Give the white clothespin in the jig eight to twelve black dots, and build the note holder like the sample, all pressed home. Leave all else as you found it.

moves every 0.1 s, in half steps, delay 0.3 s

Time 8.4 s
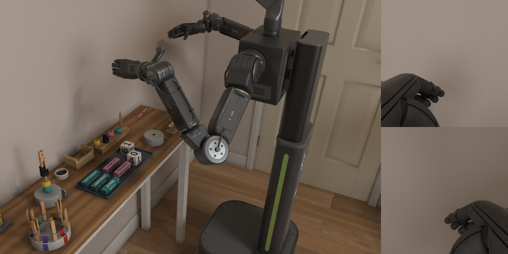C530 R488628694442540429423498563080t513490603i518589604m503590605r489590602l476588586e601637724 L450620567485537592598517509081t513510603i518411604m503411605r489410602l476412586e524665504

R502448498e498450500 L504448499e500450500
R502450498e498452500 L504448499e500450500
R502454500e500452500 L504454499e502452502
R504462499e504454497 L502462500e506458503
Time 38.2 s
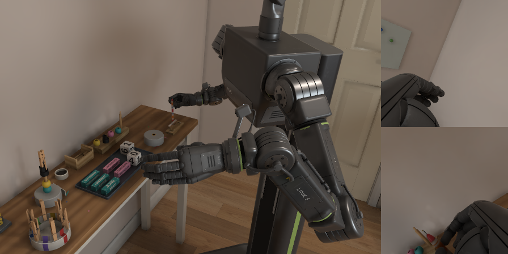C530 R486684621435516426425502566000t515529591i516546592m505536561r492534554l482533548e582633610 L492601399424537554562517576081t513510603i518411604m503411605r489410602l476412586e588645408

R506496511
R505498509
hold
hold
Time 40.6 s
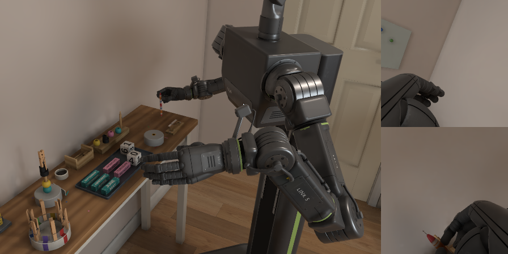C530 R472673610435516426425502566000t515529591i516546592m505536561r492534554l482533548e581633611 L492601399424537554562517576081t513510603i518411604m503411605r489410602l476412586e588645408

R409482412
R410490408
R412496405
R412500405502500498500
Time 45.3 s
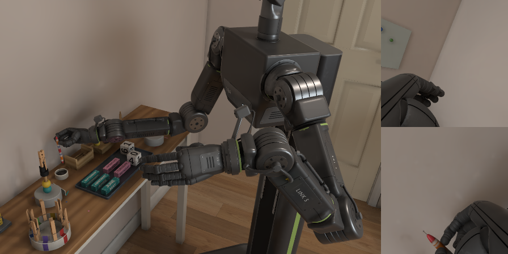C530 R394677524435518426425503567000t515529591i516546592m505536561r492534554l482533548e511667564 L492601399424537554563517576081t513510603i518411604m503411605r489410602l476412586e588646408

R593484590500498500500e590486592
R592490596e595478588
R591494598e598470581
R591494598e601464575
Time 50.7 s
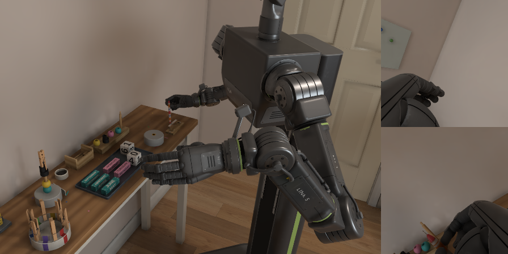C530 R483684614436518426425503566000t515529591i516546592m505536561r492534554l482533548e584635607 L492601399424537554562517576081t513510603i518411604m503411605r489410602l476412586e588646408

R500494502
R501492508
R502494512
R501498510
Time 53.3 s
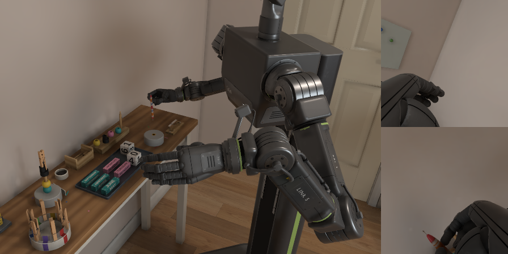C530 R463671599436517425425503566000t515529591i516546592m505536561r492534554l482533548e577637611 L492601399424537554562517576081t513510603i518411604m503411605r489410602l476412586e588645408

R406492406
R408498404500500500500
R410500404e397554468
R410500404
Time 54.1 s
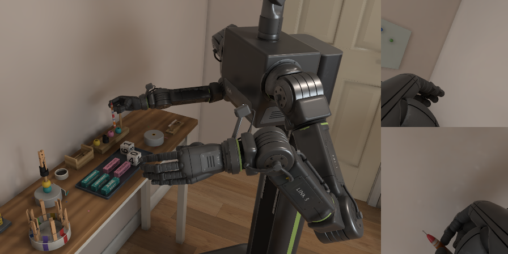C530 R429667568435517426425503566000t515529591i516546592m505536561r492534554l482533548e545656607 L492601399424537554562517576081t513510603i518411604m503411605r489410602l476412586e588645408

R413510401e405524414
R417518401500500500500e414520403
R425532397e428518387
R433544396e438514373
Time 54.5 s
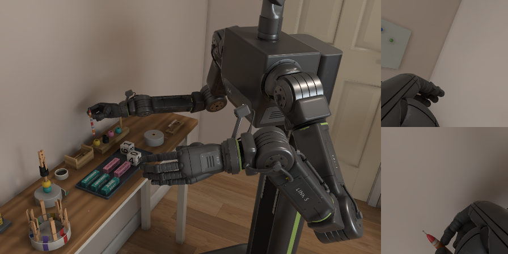C530 R412667551435517426425503566000t515529591i516546592m505536561r492534554l482533548e527663596 L492601399424537554562517576081t513510603i518411604m503411605r489410602l476412586e588645408

R439556399500500500500e449506366
R449560408
R469554436
R487542465
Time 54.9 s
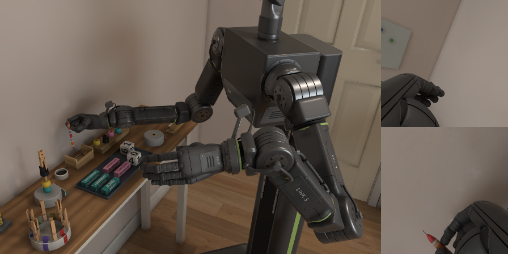C530 R398672534435517426425503566000t515529591i516546592m505536561r492534554l482533548e513666578 L492601399424537554562517576081t513510603i518411604m503411605r489410602l476412586e588646408

R500526488
R502512500
hold
hold
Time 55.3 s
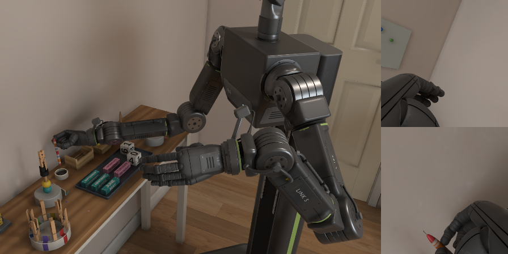C530 R390681522435516426425502566000t515529591i516546592m505536561r492534554l482533548e508666559 L492602398424537554562517576081t513510603i518411604m503411605r489410602l476412586e588646408

hold
hold
hold
hold
R505498503
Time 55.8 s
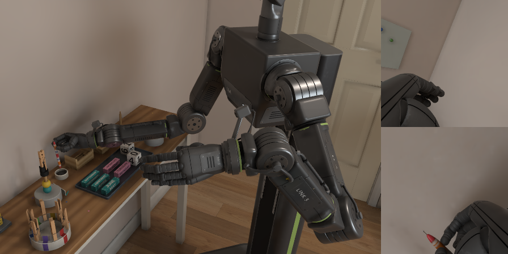C530 R390682521435517426425502566000t515529591i516546592m505536561r492534554l482533548e507666558 L492601399424537554562517576081t513510603i518411604m503411605r489410602l476412586e588646408

hold
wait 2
R499512504
R497526505
R497534505
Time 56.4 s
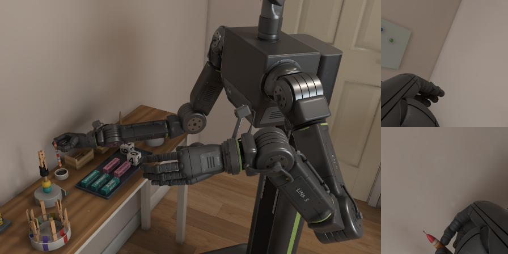C530 R391682522435517426425503566000t515529591i516546592m505536561r492534554l482533548e508666558 L492601399424537554562517576081t513510603i518411604m503411605r489410602l476412586e588646408

R500534502
R502524502
R502508502
R502484502
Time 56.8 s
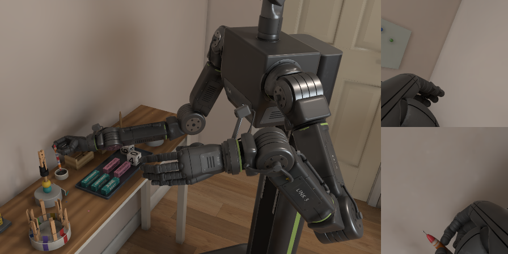C530 R390687522435517426425502566000t515529591i516546592m505536561r492534554l482533548e507666556 L492601399424537554562517576081t513510603i518411604m503411605r489410602l476412586e588646408

R500464502
R500452502
R505448505
R527446516
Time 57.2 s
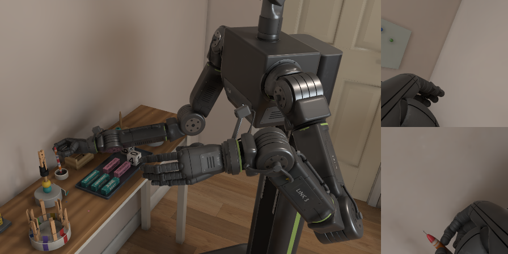C530 R390687522435517426425503566000t515529591i516546592m505536561r492534554l482533548e507665554 L492601399424537554563517576081t513510603i518411604m503411605r489410602l476412586e588646408

R551444531e534512582
R573442546e552512600
R589442558e563506606
R595452571
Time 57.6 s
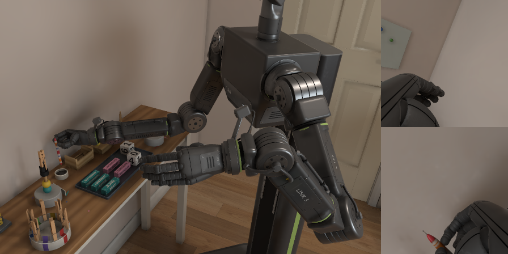C530 R392678523435517426425503566000t515529591i516546592m505536561r492534554l482533548e508666561 L492601399424537554563517576081t513510603i518411604m503411605r489410602l476412586e588646408

R594468582
R590482592
R588490597
R589494601e595470584
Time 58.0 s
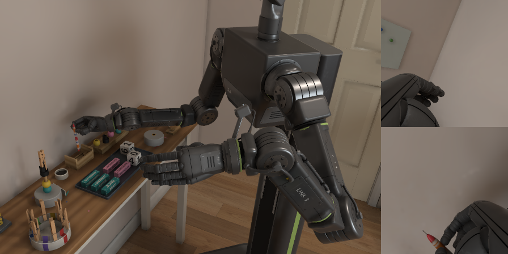C530 R407669533435517426425503566000t515529591i516546592m505536561r492534554l482533548e519668579 L492601399424537554563517576081t513510603i518411604m503411605r489410602l476412586e588646408

R589496601
R589496601
R589496601
R589496601
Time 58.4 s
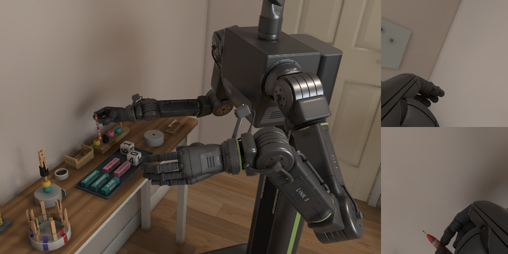C530 R423668549435517426425503566000t515529591i516546592m505536561r492534554l482533548e536665594 L492601399424537554563517576081t513510603i518411604m503411605r489410602l476412586e588646408

R589496601
R589496601
R589496603
R587496603
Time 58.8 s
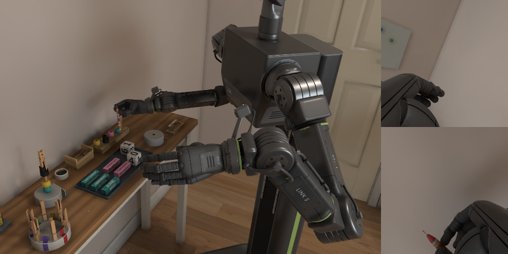C530 R439667565436517425425503566000t515529591i516546592m505536561r492534554l482533548e553656604 L492601399424537554563517576081t513510603i518411604m503411605r489410602l476412586e588645408

R587496603
R587500603e578438497
R587504605
R583514605
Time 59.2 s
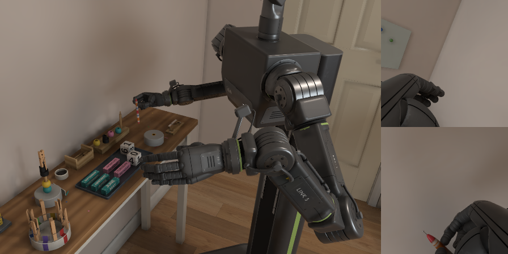C530 R455667582436517425425503566000t515529591i516546592m505536561r492534554l482533548e570645609 L492601399424537554563517576081t513510603i518411604m503411605r489410602l476412586e588646408

R580522606
R574530607
R570536607
R567540606
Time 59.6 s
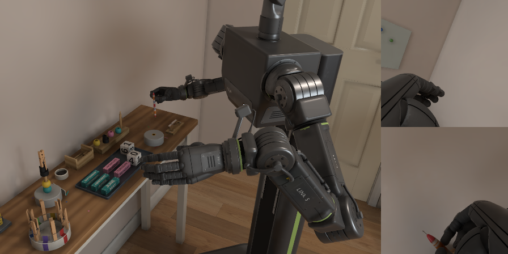C530 R470668599436517425425503566000t515529591i516546592m505536561r492534554l482533548e582635608 L492601399424537554562517576081t513510603i518411604m503411605r489410602l476412586e588645408

R562542598e496502503
R544544571e490516499
R524546539
R508540513
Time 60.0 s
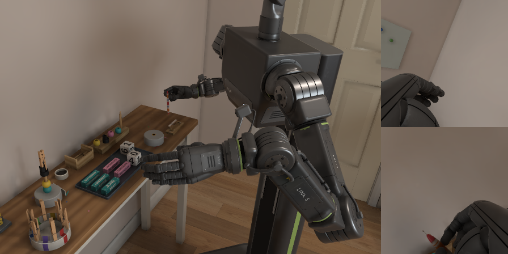C530 R482674617435517425425503566000t515529591i516546592m505536561r492534554l482533548e586630608 L492601399424537554563517576081t513510603i518411604m503411605r489410602l476412586e588645408

R503530504
R500516500
hold
hold
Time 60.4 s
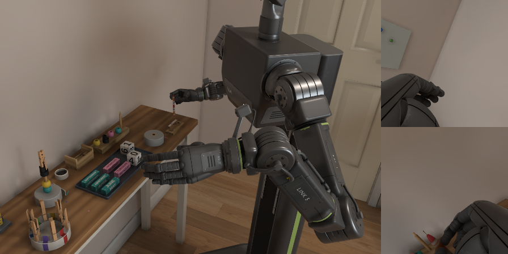C530 R487681624435516425425503566000t515529591i516546592m505536561r492534554l482533548e584634608 L492601399424537554563517576081t513510603i518411604m503411605r489410602l476412586e588646408

hold
hold
hold
R498500500
R498502498
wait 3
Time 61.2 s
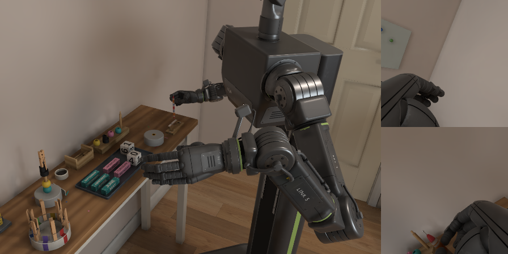C530 R487682624435517426425503566000t515529591i516546592m505536561r492534554l482533548e583635608 L492601399424537554562517576081t513510603i518411604m503411605r489410602l476412586e588646408

R500502500
R502504500
R502508500
R502510500
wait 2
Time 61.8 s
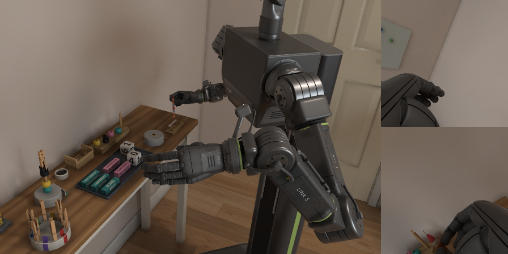C530 R487683624435517426425503566000t515529591i516546592m505536561r492534554l482533548e583635608 L492601399424537554562517576081t513510603i518411604m503411605r489410602l476412586e588646408

R500496500
R500494502
R503492506
R505496509
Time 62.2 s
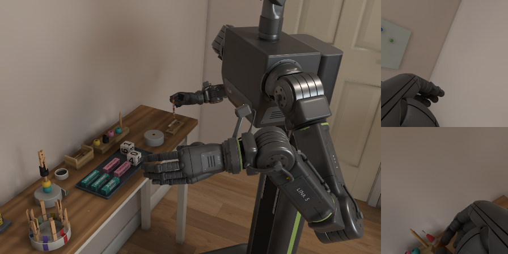C530 R487684624435517426425502566000t515529591i516546592m505536561r492534554l482533548e582636607 L492601399424537554562517576081t513510603i518411604m503411605r489410602l476412586e588646408

R505498509
hold
hold
hold
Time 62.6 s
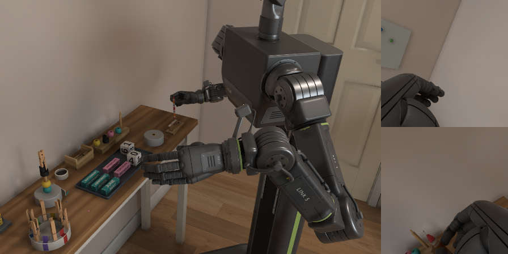C530 R488683625435517426425503566000t515529591i516546592m505536561r492534554l482533548e583635608 L492601399424537554562517576081t513510603i518411604m503411605r489410602l476412586e588646408

hold
R500504500
R500508500
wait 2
R500498500
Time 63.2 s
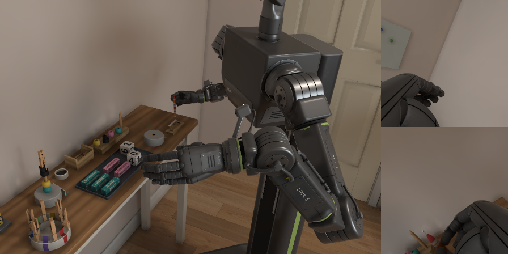C530 R488683625435517426425503566000t515529591i516546592m505536561r492534554l482533548e583635608 L492601399424537554562517576081t513510603i518411604m503411605r489410602l476412586e588646408

R500494500
R501492506
R502494512
R502498512
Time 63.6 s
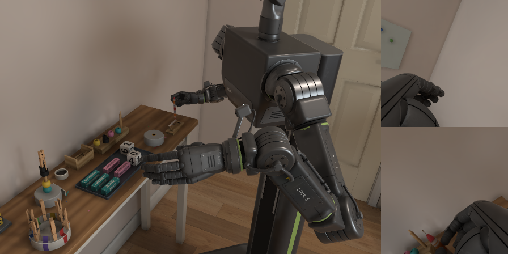C530 R488684625435517426425503566000t515529591i516546592m505536561r492534554l482533548e582635608 L492601399424537554562517576081t513510603i518411604m503411605r489410602l476412586e588646408

hold
hold
hold
hold
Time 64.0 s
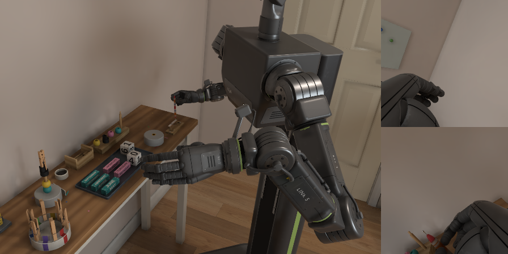C530 R488683627435517426425503566000t515529591i516546592m505536561r492534554l482533548e582635609 L492601399424537554562517576081t513510603i518411604m503411605r489410602l476412586e588646408

hold
R500504498
R500508498
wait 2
R500498502
R500490502
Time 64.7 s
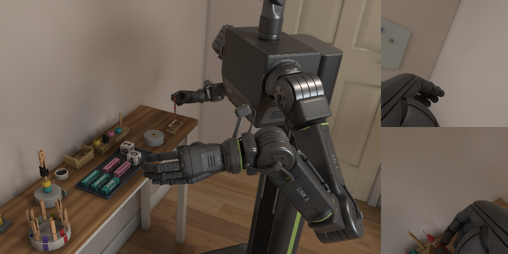C530 R488684627435517426425503566000t515529591i516546592m505536561r492534554l482533548e582635608 L492601399424537554562517576081t513510603i518411604m503411605r489410602l476412586e588646408

R500470500
R496454501502500500500
R487466506512502500500
R473492510525506503500
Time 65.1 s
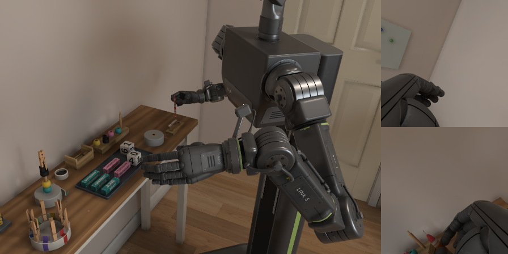C530 R488684627435517426425503566000t515529591i516546592m505536561r492534554l482533548e582635609 L492601399424537554562517576081t513510603i518411604m503411605r489410602l476412586e588646408

R462516515535508503500
R454526519543510502500
R450528519546508500500
R448528517548506497500
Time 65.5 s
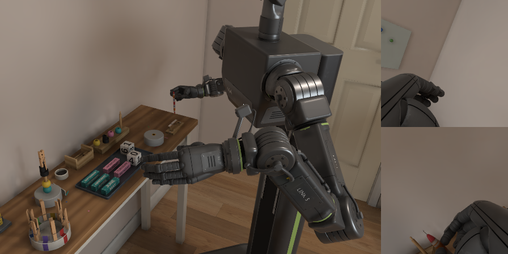C530 R486679628434521428426498567000t515529591i516546592m505536561r492534554l482533548e584632609 L492601399424537554562517576081t513510603i518411604m503411605r489410602l476412586e588646408

R448528517548502495500
R450526517547500491500
R452526517547496487500
R454524517544494486500
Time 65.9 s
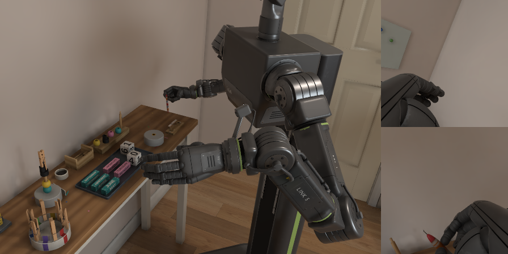C530 R478684631431539439429480567000t515529591i516546592m505536561r492534554l482533548e579638609 L492601399424537554562517576081t513510603i518411604m503411605r489410602l476412586e588646408

R456524516544494484500
R456522516544492484500
R456522514544492480500
R456520514541492478500
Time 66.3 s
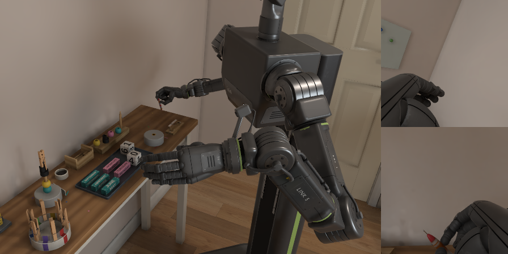C530 R470689635436559451426468559000t515529591i516546592m505536561r492534554l482533548e573639613 L492601399424537554562517576081t513510603i518411604m503411605r489410602l476412586e588646408

R459520512541494472500
R461520512538494468500
R461518512536496467500
R463516509531496465500
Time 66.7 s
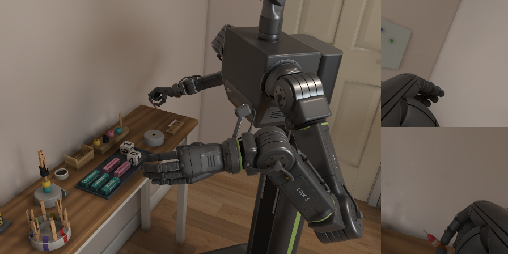C530 R462694638446577466419463546000t515529591i516546592m505536561r492534554l482533548e566636620 L492601399424537554562517576081t513510603i518411604m503411605r489410602l476412586e588646408

R465514509528496466500e396410553
R471514506526498466500e408436533
R473516506526498466500e416454520
R473516506525498462500e413462512
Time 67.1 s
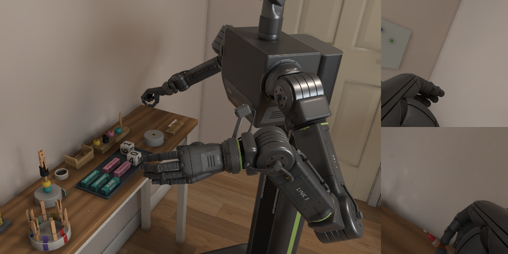C530 R457697641461590480412470537000t515529591i516546592m505536561r492534554l482533548e553623632 L492601399424537554562517576081t513510603i518411604m503411605r489410602l476412586e588646408

R470522504525496462500e402466506
R470530504525496462500e396472496
R477532505522498471500e410486490
R487530506e442500490
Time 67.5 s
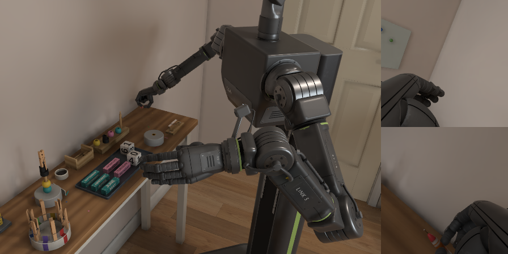C530 R451701643483598496406485531000t515529591i516546592m505536561r492534554l482533548e537613637 L492601399424537554562517576081t513510603i518411604m503411605r489410602l476412586e588646408

R494522503e471508492
R500512502502500498500e487508496
hold
hold
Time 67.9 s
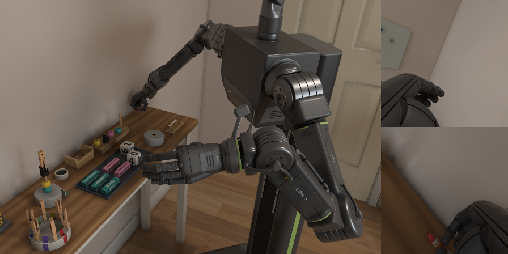C530 R447707644502600508404499529000t515529591i516546592m505536561r492534554l482533548e522610636 L491601399424537554562517576081t513510603i518411604m503411605r489410602l476412586e588645409

hold
hold
hold
R504498497
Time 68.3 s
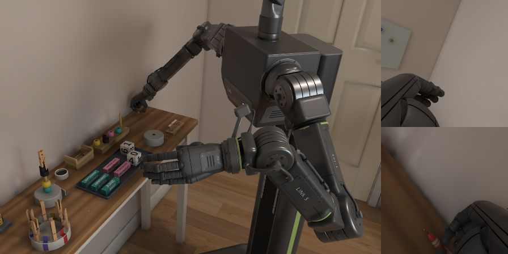C530 R447708645503600509404500529000t515529591i516546592m505536561r492534554l482533548e520611636 L492601399424537554562517576081t513510603i518411604m503411605r489410602l476412586e588645409

hold
hold
R502498500
hold
hold
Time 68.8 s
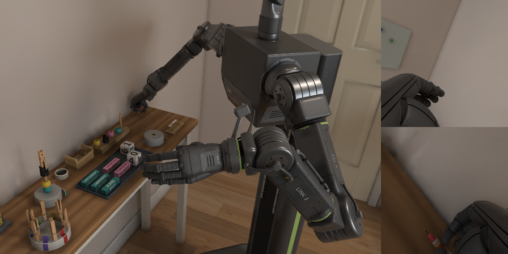C530 R447708644503600509404500529000t515529591i516546592m505536561r492534554l482533548e521611636 L492601399424537554562517576081t513510603i518411604m503411605r489410602l476412586e588645409

R504512499506498499500
R504524499514496498500
R504530499
R502524500508496499500
R502516500502498500500
hold
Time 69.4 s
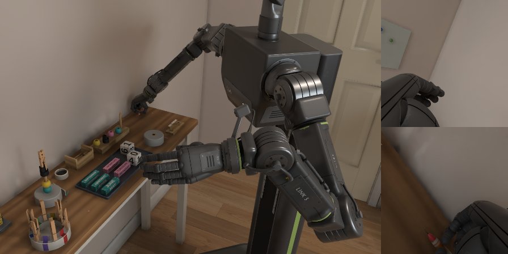C530 R448711645504599513404500528000t515529591i516546592m505536561r492534554l482533548e521613635 L492601399424537554563517576081t513510603i518411604m503411605r489410602l476412586e588645409

hold
hold
hold
Rt500501500i500499500
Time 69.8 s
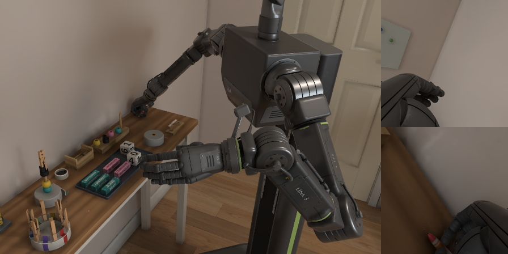C530 R448714645504599515404500527000t515529591i516546592m505536561r492534554l482533548e521617634 L492601399424537554563517576081t513510603i518411604m503411605r489410602l476412586e588645409

R500498500t500499500i500499500
Ri500501500
Rt500498500i500502500
R502498500t500498500i500503500
Rt500496500i499506500
